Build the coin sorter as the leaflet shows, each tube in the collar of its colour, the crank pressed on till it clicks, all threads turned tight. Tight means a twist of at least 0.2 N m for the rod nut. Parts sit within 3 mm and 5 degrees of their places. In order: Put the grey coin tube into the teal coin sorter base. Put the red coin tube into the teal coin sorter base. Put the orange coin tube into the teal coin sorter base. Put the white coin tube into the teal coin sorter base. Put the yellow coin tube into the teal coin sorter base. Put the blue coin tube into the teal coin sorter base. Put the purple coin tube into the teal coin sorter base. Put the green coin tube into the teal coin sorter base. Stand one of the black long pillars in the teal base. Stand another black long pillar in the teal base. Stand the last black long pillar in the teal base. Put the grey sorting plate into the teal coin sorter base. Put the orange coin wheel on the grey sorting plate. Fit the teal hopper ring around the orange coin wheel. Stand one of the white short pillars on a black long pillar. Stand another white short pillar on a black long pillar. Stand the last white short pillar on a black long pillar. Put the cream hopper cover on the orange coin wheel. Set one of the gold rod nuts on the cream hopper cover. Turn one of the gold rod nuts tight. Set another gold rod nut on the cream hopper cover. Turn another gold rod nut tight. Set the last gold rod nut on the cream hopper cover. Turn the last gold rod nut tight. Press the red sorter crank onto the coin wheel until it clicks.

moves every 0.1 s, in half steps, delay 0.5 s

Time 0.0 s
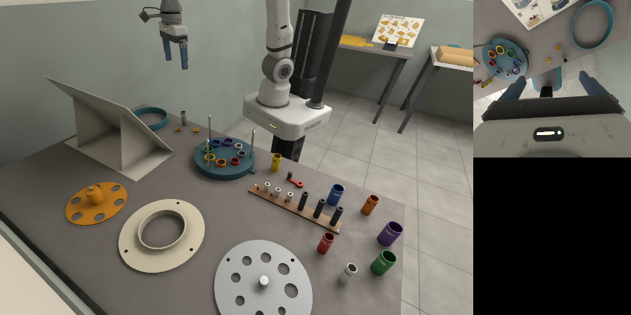C539 R447568465500600499436500576110e529481501

hold
B501500506
B503500520
B505500542
R502500497 B508501561
B509501574
B509501576
B507502572
B505503557
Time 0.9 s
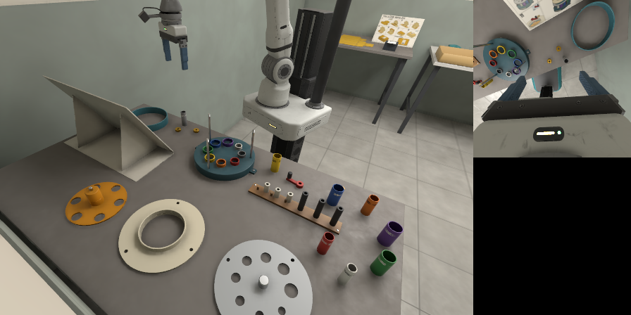C539 R448568463500600499434500575110e529481501

hold
hold
R498500503
R499500502
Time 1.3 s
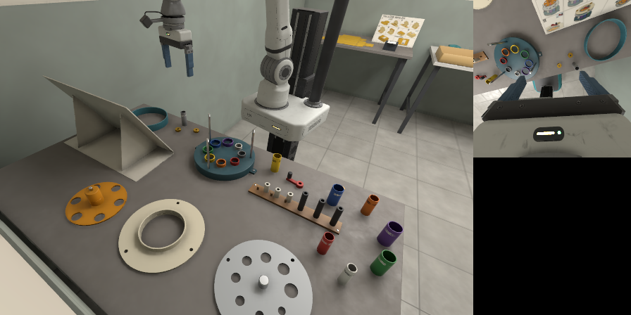C539 R454568445500600499424500565110e529481495

hold
hold
hold
hold
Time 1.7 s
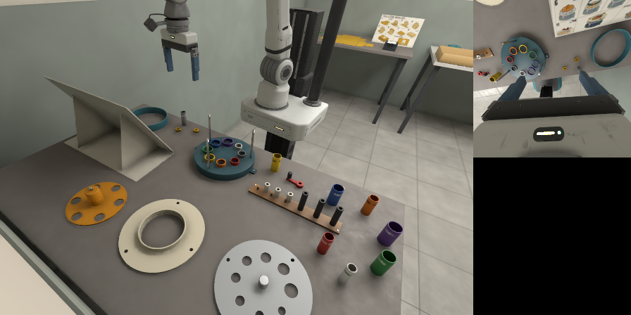C539 R458568438500600499420500560110e530481492

R499494506500502500500 B500500500
R496492514500504500500
R490512531500510500500
R484540549500514500460
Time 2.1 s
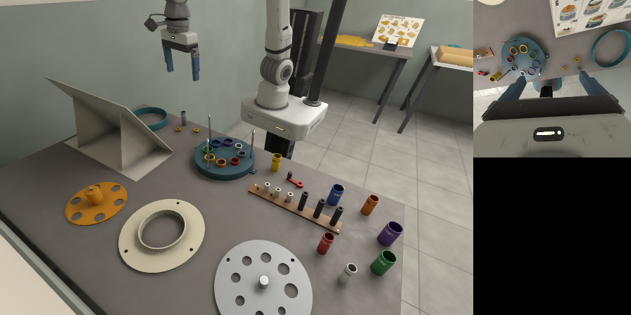C539 R459568438500600499420500559110e530481492

R480562560500518500460
R479576565500520500460
R479584565500520500460
R480588563502518501460
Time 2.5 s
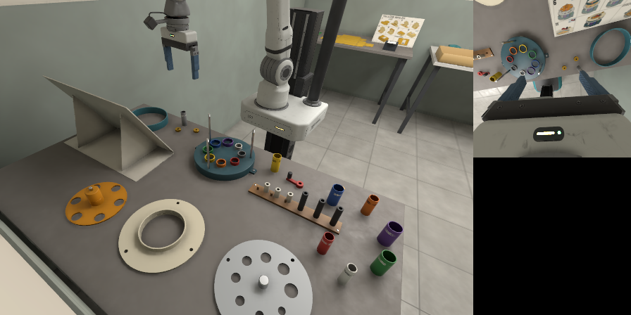C539 R458567439500600499421500561110e530481492

R481588561502516501460
R482588560502518501500
R482588560500518500500
R480586560500518500500
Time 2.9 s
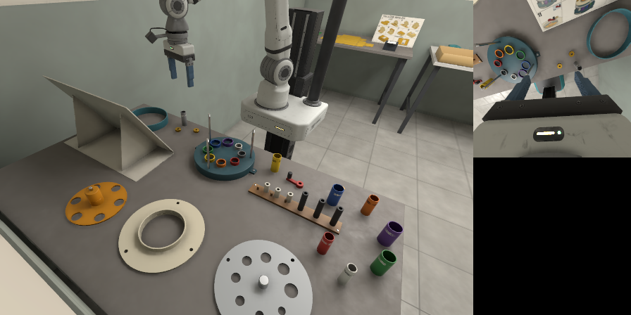C539 R454581452500600499430501571086e528482494

R480578560500518500500
R482570560502518501500
R484556553502516501500
R486542543502512501500
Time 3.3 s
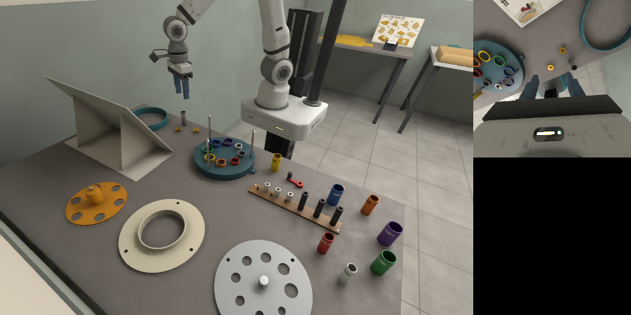C539 R450600465500600500440500580050e520484493

R492530525500508500500
R498522511
R500512500
R500504500
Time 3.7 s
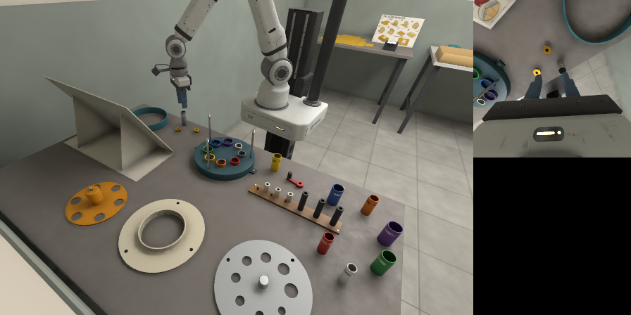C539 R445616478500600500451500587042e508488494

R500500500
hold
hold
hold
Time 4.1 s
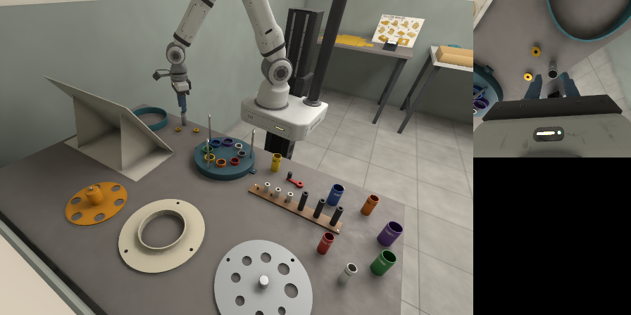C539 R444622482500600500455501589042e501491495

hold
R500502500
R499506502
R499510502
R499512502
R501510503
R501510503
R500510500
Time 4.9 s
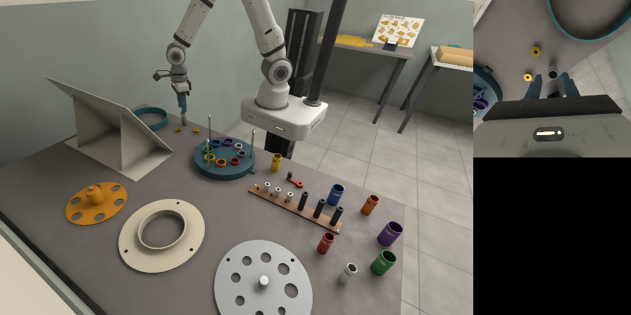C539 R444623482500600500455500589042e501491495

R500512500
R500512500
R500510500
R500510500
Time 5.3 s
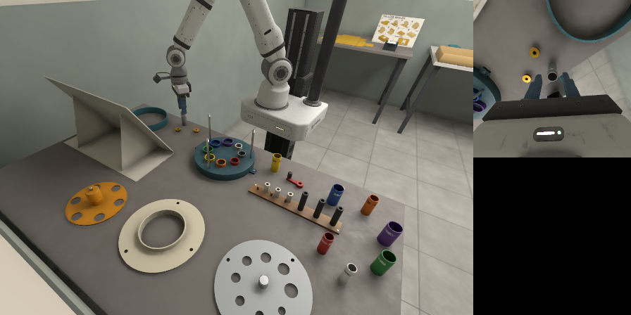C539 R444625483500600500455500589042e499492495

R500510500
R500512500502500501491
R500512500
R500508500500500500500
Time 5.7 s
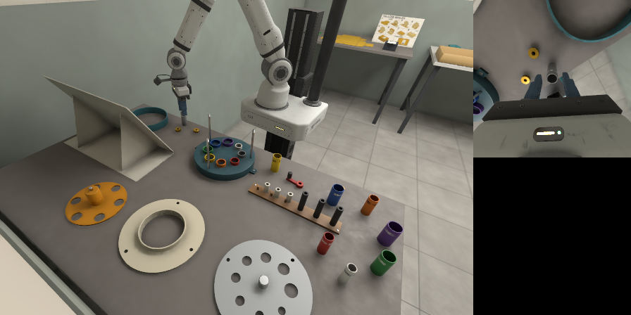C539 R444627483500600500455500589042e497493494

hold
hold
R500500500
R500500500500500500468
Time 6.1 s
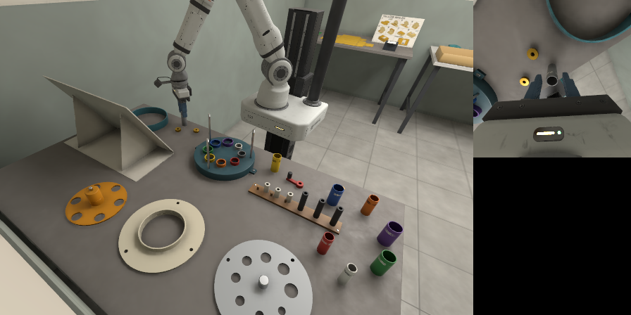C539 R444630483500600500455500589042e496494494

hold
hold
hold
hold
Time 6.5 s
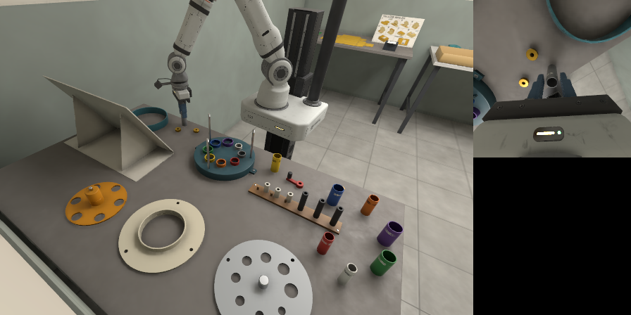C539 R444631483500600500455500589033e495494494

hold
R503484499
R507470497
R527460486
R552460473
R575464457
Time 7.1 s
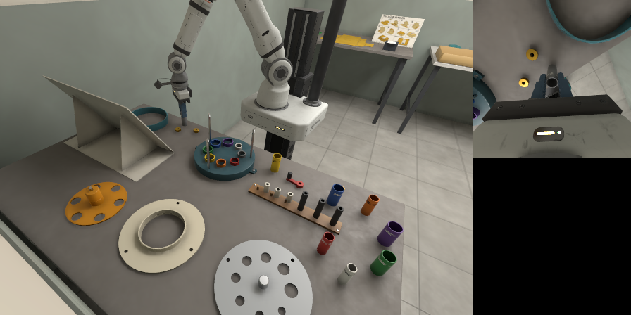C539 R444631483500600500455500589023e495494494

R588470448
R592476441
R592480437
R588484432
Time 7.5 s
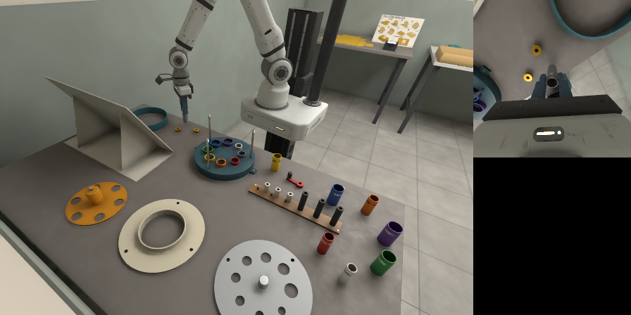C539 R447625481500600500455500589023e500491494

R585484430
R581484425
R580484422
R576484418
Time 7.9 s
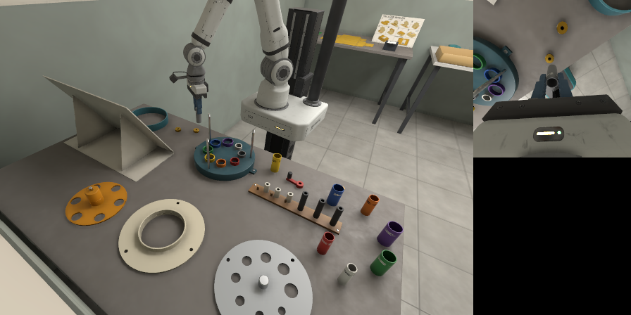C539 R463619472499600501455499589023e515485492

R573484415498502499500
R569486411
R563490408
R558498409
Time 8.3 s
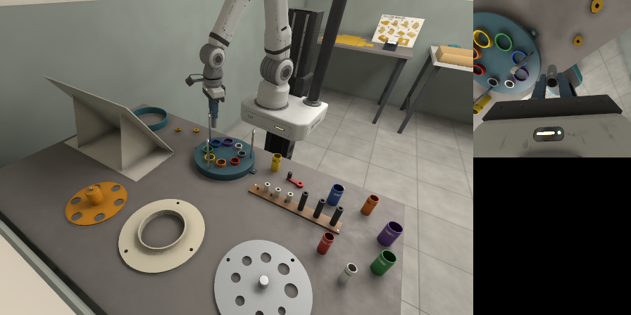C539 R483615455500600501455499589023e527482490

R549504415
R539516432
R527524451
R512526472500500500500
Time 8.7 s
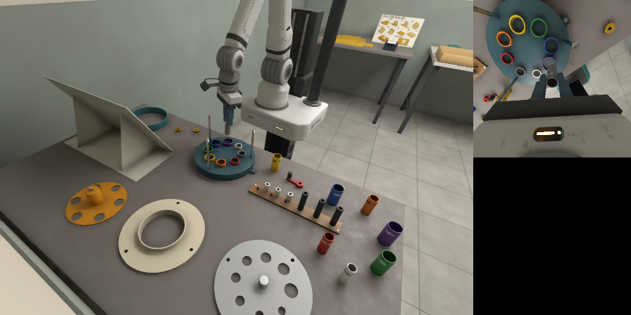C539 R498612437499600500456499590023e533482487

R504524490
R501514498
hold
R500500500
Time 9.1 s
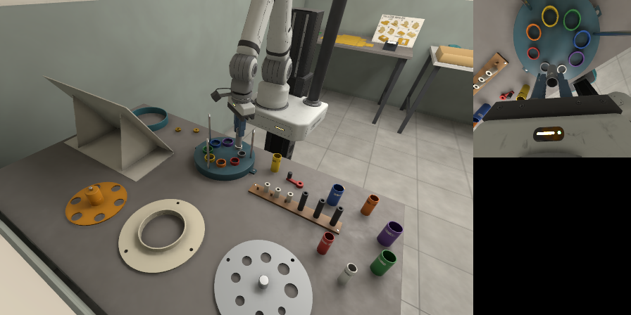C539 R508613423500600500456500590023e534484478

hold
hold
hold
hold
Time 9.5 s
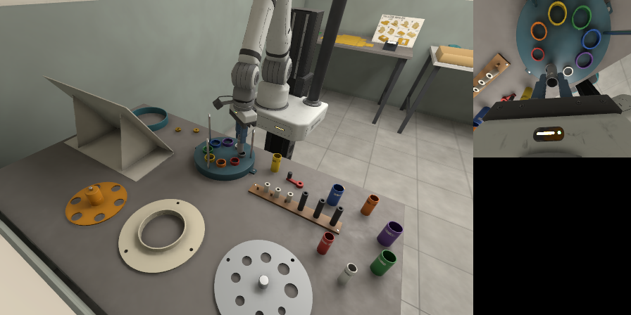C539 R509618419500600500456500590023e533486472

R501500498
R505502499
R510504499498500499500
R510502499
R507504500
R503508499
R500510500
R500510500
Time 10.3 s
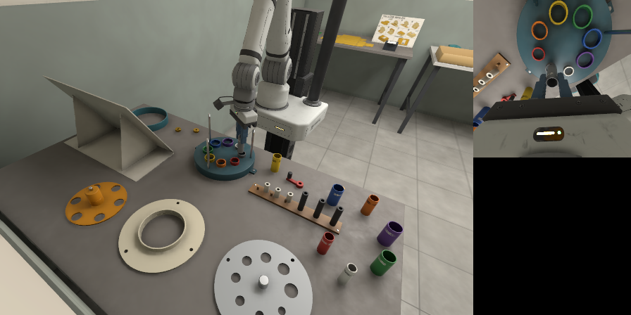C539 R510618419500600500456500590023e533486472

R500510500
R500510500
R500510500
R500510500
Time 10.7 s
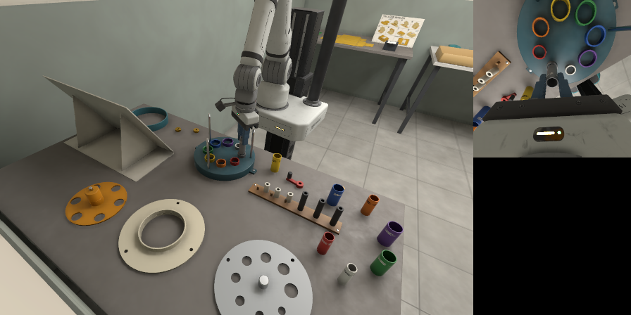C539 R511619419500600500456500590023e533486471

R500508500
hold
hold
hold
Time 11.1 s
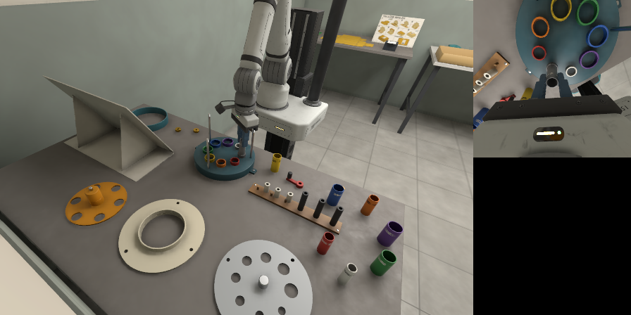C539 R511622419500600500456500590023e532487469

R500500500500500500510
R500500500500500500506
hold
hold
R500492500
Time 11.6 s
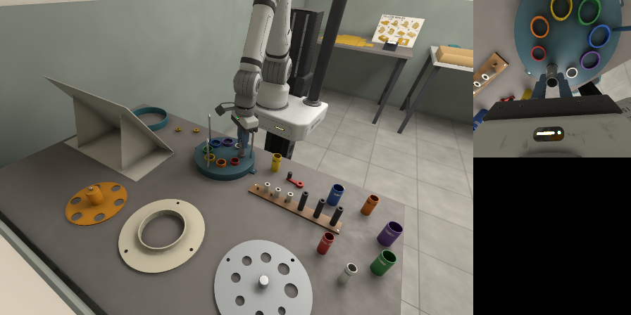C539 R511623419500600500456500590023e531487468

R500478500
R503460495499498502500
R505444484499494502500
R510438464500488500514
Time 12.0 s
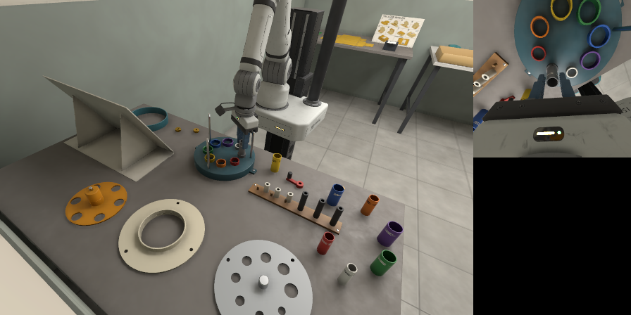C539 R511623419500600500456500590029e531487468

R517440438501480498500
R523456416501472498500
R531474404500466500500
R534494401500464500500
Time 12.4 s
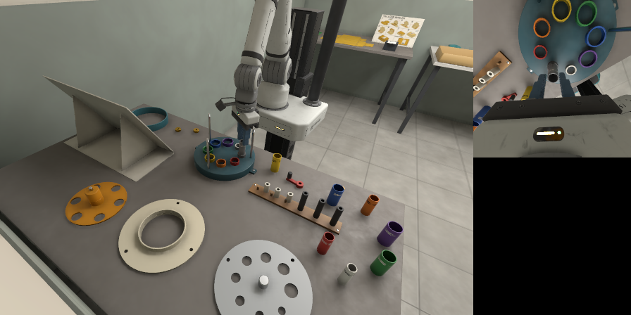C539 R512617418500600499455501589029e533486471

R539508402500466500500
R541518403500466500500
R544522405500466500500
R546522406498464499500
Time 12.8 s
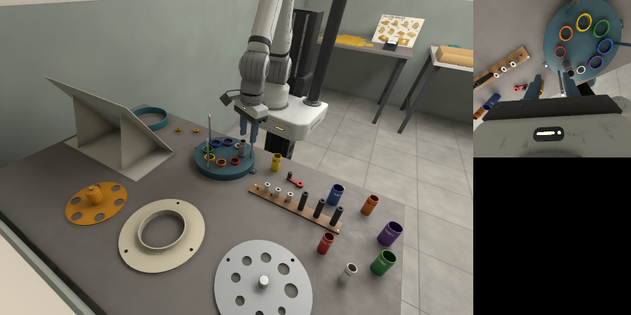C539 R516606404500600500441500581043e536485472

R549522408498464499500
R551522409498466499500
R554524411500466500500
R558524413500466500500
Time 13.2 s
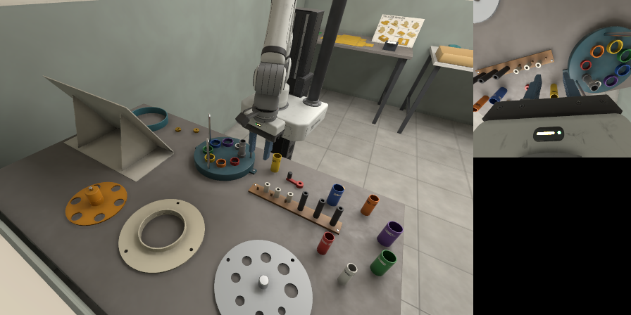C539 R523608386500600500424500565043e537491458

R561522415498464499500
R563520416498464499500
R564518417500466500500
R566518423500468500500
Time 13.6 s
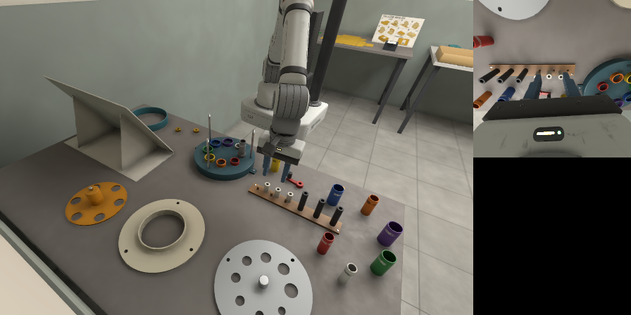C539 R535613364500600500409500541043e541500443

R564516429498470499500
R555514440498472499500
R546512451498478499500
R531512468498486499500
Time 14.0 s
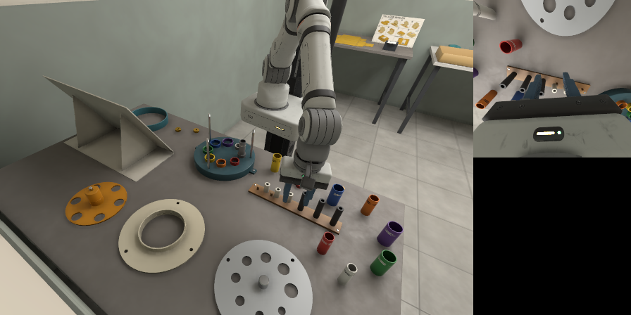C539 R548618347500600500401500516043e546512430

R517514484
R505514496500498500500
hold
R500502500
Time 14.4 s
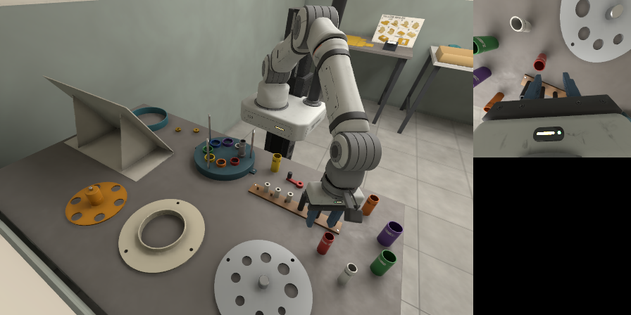C539 R559621334500600501400500497043e553526420

hold
hold
hold
hold
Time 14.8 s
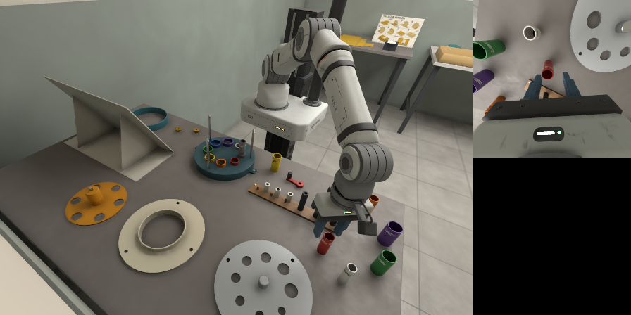C539 R564624330500600501400500490043e555532416

hold
R503500499
R505502499
R509504501
R509506501
R507506500
R505508499
R504510500
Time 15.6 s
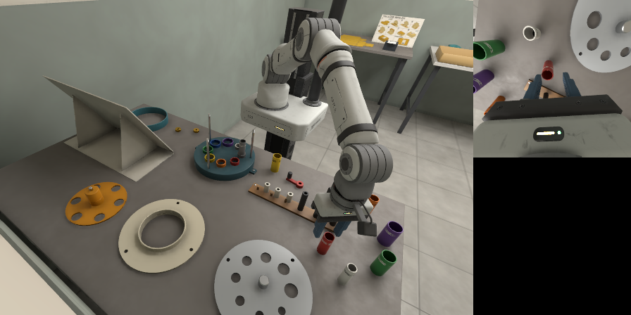C539 R564624330500600500400500491043e555532416

R502510501
R500510500
R500510500
R500510500
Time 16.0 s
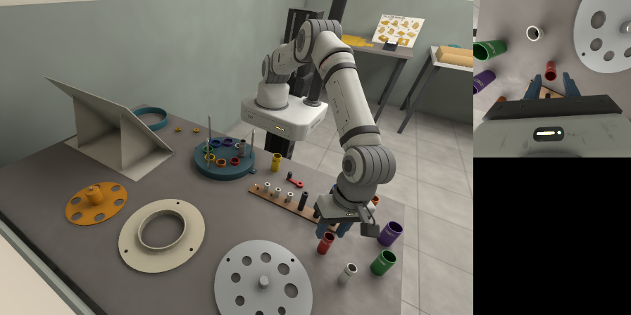C539 R566625330500600500400500491043e556533416

R500510500
R500510500498500499491
R500510500
R500508500
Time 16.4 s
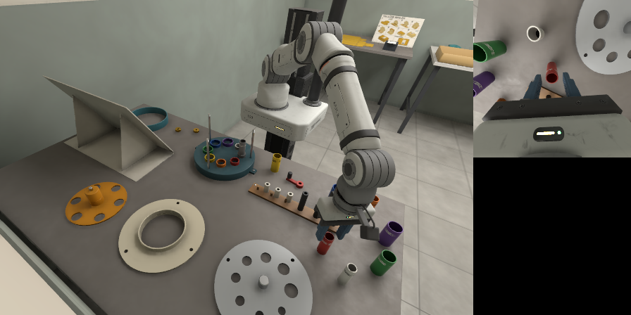C539 R566627330500600500400500491043e556534415

hold
hold
R499498502500500500466
hold
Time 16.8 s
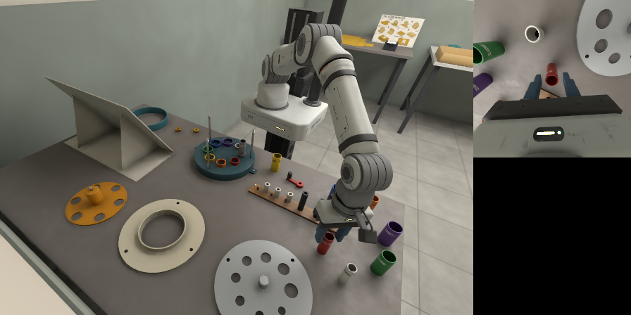C539 R566630330500600500400500491043e556535415

hold
hold
R502500501
hold
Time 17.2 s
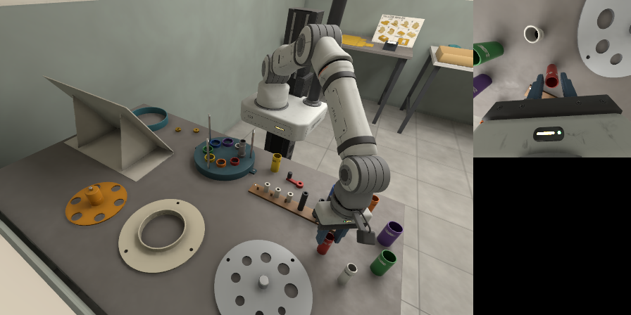C539 R566631329500600500400500491034e556535415

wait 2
R500484500
R497470505500498500500
R486456519500494500500
R470452538500490500500
R455454559500486500500
R442462575502482501500
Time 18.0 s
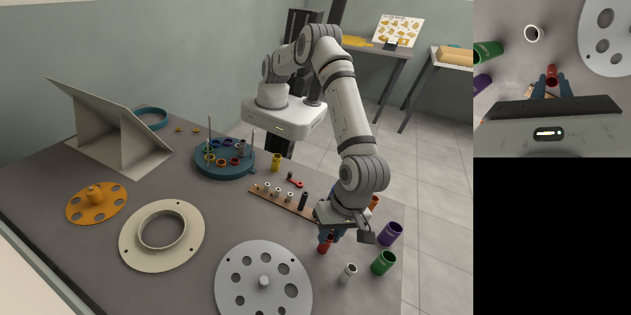C539 R566631330500600500400500491025e556535415

R437472584502478501500
R433480586502478501500
R435486587500478500500
R435488587500478500500
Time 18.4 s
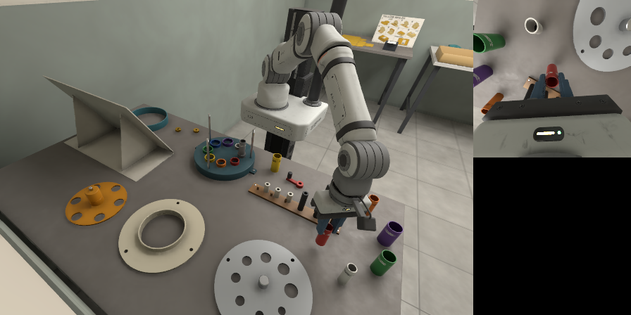C539 R563623333500600499401500487025e554527419

R433490586502478501500
R433490586502478501500
R435490587502478501500
R435490587500478500500
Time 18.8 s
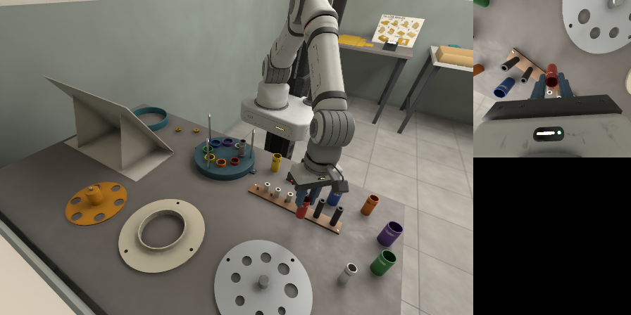C539 R550617350500600500404500472025e548511431

R435490587500478500500
R433492586502478501500
R433492586502478501500
R436494585502478501500
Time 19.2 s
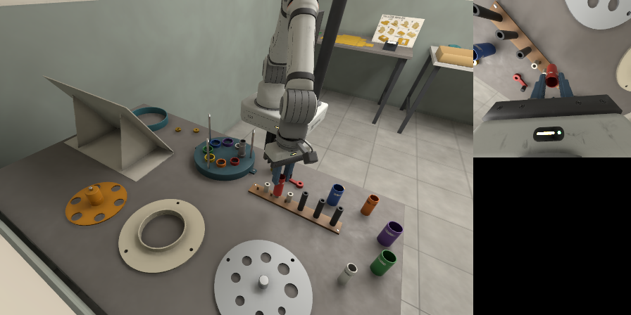C539 R538615366500600499409500459025e542500443

R439498580500478500500
R444504573500480500500
R456512557502486501500
R469520540502490501500
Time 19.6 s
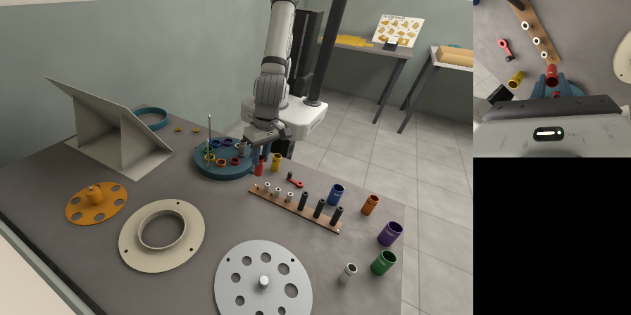C539 R522613386500600499418499443025e536492455

R485524521
R495522509
R500512500
R501504498
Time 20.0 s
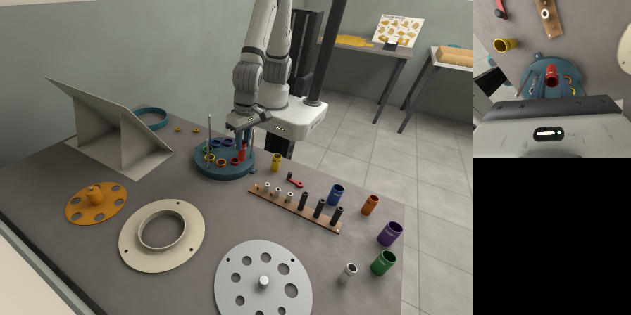C539 R511612401500600499427499432025e532488466

hold
hold
hold
hold
